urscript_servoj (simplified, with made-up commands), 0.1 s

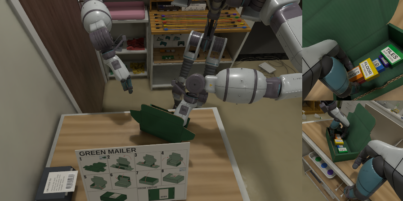R joints 83 75 -70 117 94 -51 -11, 591 -278 161, -11 9 -99, 65 76 0, 36, tips 21 19 153, 22 97 155, 9 55 93. L joints 98 36 -101 116 33 -76 90, 656 26 51, 0 1 -100, -100 1 0, 23, tips 21 -28 153, 22 -87 155, 9 -56 78. Torso joints 480. Base. Camera 1091 73 818, -56 -24 -79, -40 91 1
right: servoj([1.4471, 1.3043, -1.2141, 2.0452, 1.6427, -0.8848, -0.1929])
right: rq_move(177)
right: set_thumb([0.021, 0.019, 0.153])
right: set_index([0.022, 0.097, 0.155])
right: set_middle([0.009, 0.055, 0.093])
left: servoj([1.7134, 0.6368, -1.7543, 2.0197, 0.5717, -1.3305, 1.5783])
left: rq_move(205)
left: set_thumb([0.021, -0.028, 0.153])
left: set_index([0.022, -0.087, 0.155])
left: set_middle([0.009, -0.056, 0.078])
set_torso([0.480])
set_base([0.000, 0.000, 0.0000])

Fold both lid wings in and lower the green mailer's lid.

right: rq_move(179)
right: set_index([0.022, 0.096, 0.155])
right: set_middle([0.009, 0.054, 0.092])
left: rq_move(201)
left: set_thumb([0.021, -0.026, 0.153])
left: set_index([0.022, -0.089, 0.155])
left: set_middle([0.009, -0.055, 0.084])
set_base([0.000, 0.000, -0.0004])
